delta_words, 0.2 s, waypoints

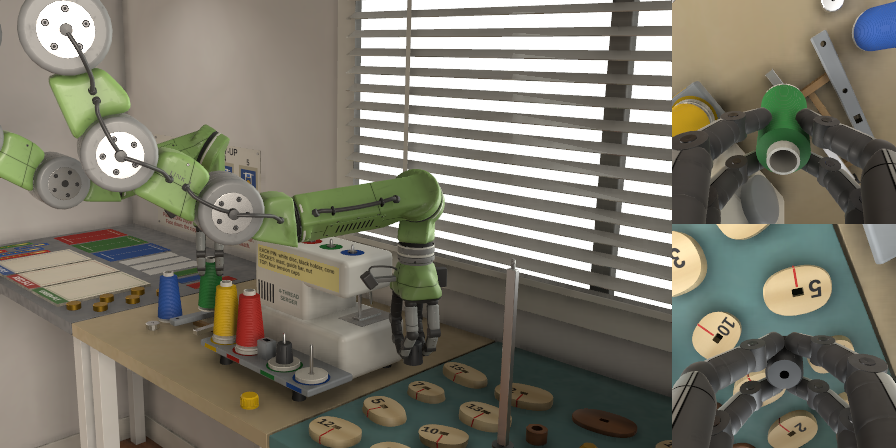R 131 484 1227, 1 100 0, -26 0 97, 0, tips 19 -7 145, 18 9 145, -18 8 145, -18 -8 145. L -260 453 1600, 0 100 0, -15 0 99, 17, tips 18 16 146, 18 -17 146, -18 -18 146, -18 18 146. Base. Camera 606, 0 22 98, 100 -1 0

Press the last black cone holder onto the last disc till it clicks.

R right 0 tipaway 0t500508496i500489495m500488494r500512494 L right 0 tipaway 0 close 15t499486494i502521491m502523490r502478491 B479493500
